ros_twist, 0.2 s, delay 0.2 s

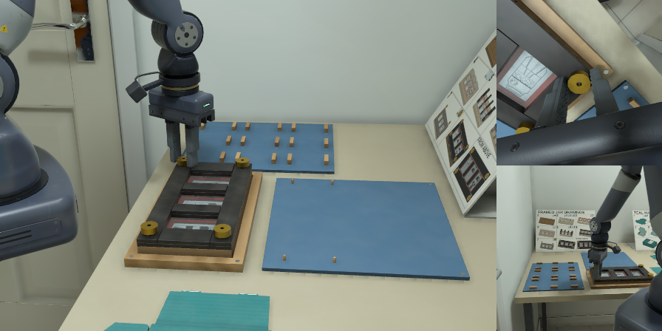R 379 -4 47, -1 0 -100, -41 91 0, 28. Base. Camera -37 -962 480, 45 80 -40, 86 -50 -2

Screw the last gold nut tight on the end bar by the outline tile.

twist: {linear: {x: 0.001, y: -0.001, z: 0.035}, angular: {x: 0.00, y: 0.00, z: 0.00}}
gripper: {position: 0.039}
cmd_vel: {linear: {x: 0.000, y: 0.000}, angular: {z: 0.00}}
